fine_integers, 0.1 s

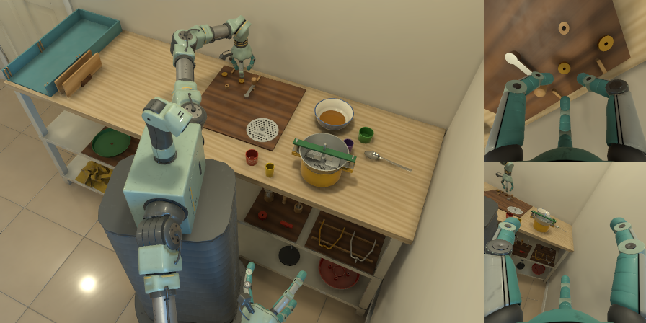R 380 -342 397, 37 92 -10, 93 -37 -3, 142, tips 0 -82 147, 71 41 147, -71 41 147. L 147 788 86, 1 6 -100, -89 45 2, 44, tips 0 30 147, 26 -15 147, -26 -15 146. Base. Camera 358 -790 1421, -9 62 -78, 99 12 -2
37991,-34198,39722,-15841,-10342,-13943,14210,0,-8182,14668,7069,4080,14674,-7069,4079,14674,14732,78753,8572,-16200,26366,733,4362,0,2978,14660,2573,-1506,14669,-2575,-1510,14631,0,0,0

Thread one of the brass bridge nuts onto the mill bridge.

37974,-34206,39703,-15825,-10339,-13956,14210,0,-8180,14669,7068,4079,14675,-7068,4079,14675,14294,78792,7416,-16618,26693,5,4429,0,3002,14667,2620,-1546,14657,-2600,-1533,14640,6,1,3
